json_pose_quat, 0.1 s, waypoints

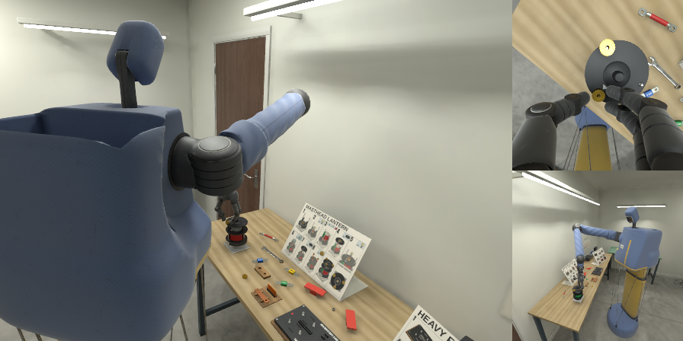R 700 -62 1038, 1 0 -100, -9 -100 0, 26, tips 0 -25 176, 15 23 178, -15 24 178. Base. Camera -627 -501 1780, 92 21 -32, 23 -97 3
{"arm": {"position": [0.700, -0.062, 1.038], "rotation": [0.001, 0.999, -0.046, 0.006], "gripper": 0.026, "thumb": [0.000, -0.025, 0.176], "index": [0.015, 0.023, 0.178], "middle": [-0.015, 0.024, 0.178]}, "base": [0.000, 0.000, 0.000]}

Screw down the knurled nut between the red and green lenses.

{"arm": {"position": [0.700, -0.062, 1.033], "rotation": [0.000, 0.983, 0.185, 0.005], "gripper": 0.018, "thumb": [0.000, -0.021, 0.176], "index": [0.015, 0.019, 0.178], "middle": [-0.015, 0.019, 0.178]}, "base": [0.000, 0.000, -0.001]}
